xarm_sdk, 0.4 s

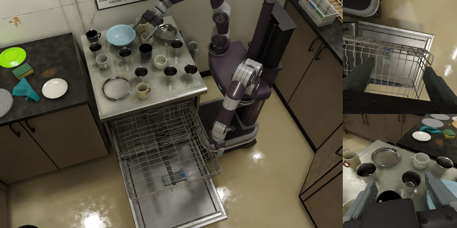R 519 -260 1038, 80 41 -44, 54 -81 22, 94. L 306 394 739, 0 0 -100, 0 100 0, 94. Base. Camera 752 1006 2241, -16 -50 -85, -95 31 0
right.set_servo_cartesian([518.5, -259.7, 1037.7, 153.9, -60.6, 56.6])
right.set_gripper_position(850)
left.set_servo_cartesian([306.2, 393.6, 739.1, -179.9, -0.1, 180.0])
left.set_gripper_position(850)
base.move(0.0, 0.0, 0.0)

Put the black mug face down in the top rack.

right.set_servo_cartesian([493.0, -266.6, 991.2, 170.5, -47.1, 50.7])
base.move(0.3, 0.0, 0.0)
